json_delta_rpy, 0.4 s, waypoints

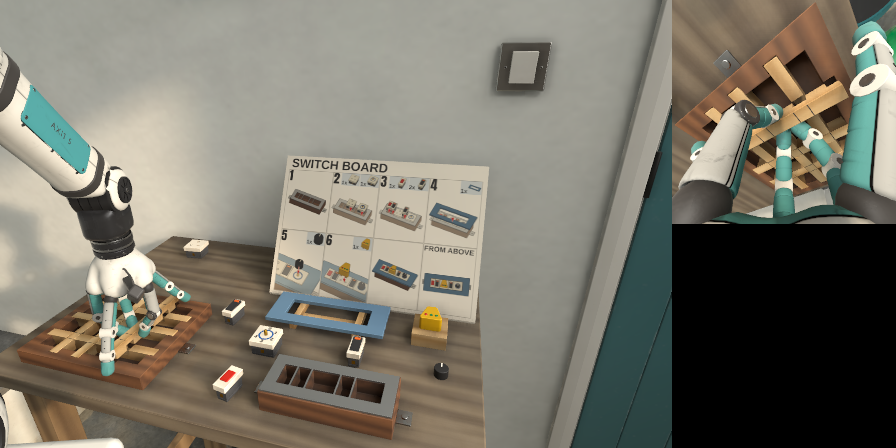R 437 -8 46, 0 0 -100, 33 94 0, 15, tips 0 -15 147, 97 -32 141, 9 13 147, -10 13 147, -100 -33 140. Base. Camera -176 -328 497, 91 -5 -40, -6 -100 -2

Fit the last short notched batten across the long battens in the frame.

{"arm": {"position": {"x": -0.9, "y": -0.2, "z": -6.3}, "grip": 0.00, "thumb": {"thumb_x": 0.0, "thumb_y": 5.9, "thumb_z": -2.8}, "index": {"index_x": 5.0, "index_y": -1.7, "index_z": -3.4}, "middle": {"middle_x": 0.9, "middle_y": -3.2, "middle_z": -1.2}, "ring": {"ring_x": -0.7, "ring_y": -3.7, "ring_z": -1.2}, "little": {"little_x": -5.6, "little_y": -1.5, "little_z": -4.0}}}
